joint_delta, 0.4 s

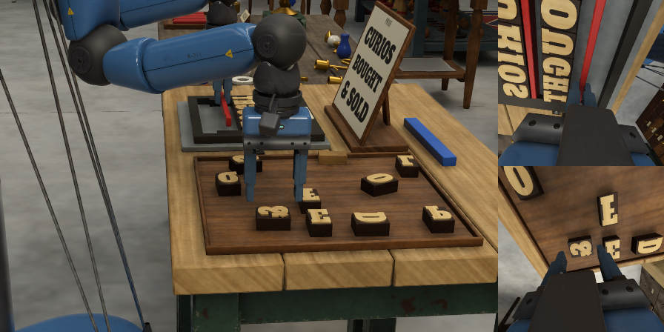R joints 43 3 105 0 -108 -121, 350 -467 61, 0 0 -100, 98 -20 0, 60. L joints -25 -2 108 2 -105 -72, 386 65 47, -1 -3 -100, -99 13 0, 9. Torso joints 739. Base. Camera 39 -1546 536, 23 90 -36, 97 -24 2

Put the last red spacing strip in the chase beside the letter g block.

R499500501500500501500 L508494490499519491491 B500500500
